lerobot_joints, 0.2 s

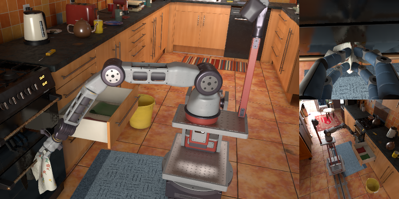R joints 73 81 65 70 -11 35, 509 -790 519, 0 -62 -78, -100 0 0, 1, tips 18 -1 144, 18 15 145, -18 9 147, -18 -5 147. Torso joints 304. Base. Camera 1562 52 1463, -87 -22 -44, -26 96 3
{"j1.pos": 72.9, "j2.pos": 81.4, "j3.pos": 65.5, "j4.pos": 69.6, "j5.pos": -11.1, "j6.pos": 34.5, "grip.pos": 0, "thumb_x.pos": 18.4, "thumb_y.pos": -1.2, "thumb_z.pos": 144.4, "index_x.pos": 18.4, "index_y.pos": 15.3, "index_z.pos": 145.4, "middle_x.pos": -18.4, "middle_y.pos": 9.2, "middle_z.pos": 147.1, "ring_x.pos": -18.4, "ring_y.pos": -5.5, "ring_z.pos": 146.9, "t1.pos": 304.4, "forward.pos": 0.0, "left.pos": 0.0, "turn_left.pos": 0.0}

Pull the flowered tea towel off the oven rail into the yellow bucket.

{"j1.pos": 72.9, "j2.pos": 81.4, "j3.pos": 65.6, "j4.pos": 69.7, "j5.pos": -11.0, "j6.pos": 34.5, "grip.pos": 0, "thumb_x.pos": 18.5, "thumb_y.pos": 24.3, "thumb_z.pos": 127.5, "index_x.pos": 18.4, "index_y.pos": -24.7, "index_z.pos": 120.1, "middle_x.pos": -18.4, "middle_y.pos": -33.5, "middle_z.pos": 114.5, "ring_x.pos": -18.4, "ring_y.pos": 36.0, "ring_z.pos": 113.4, "t1.pos": 304.4, "forward.pos": 0.0, "left.pos": 0.0, "turn_left.pos": 0.0}
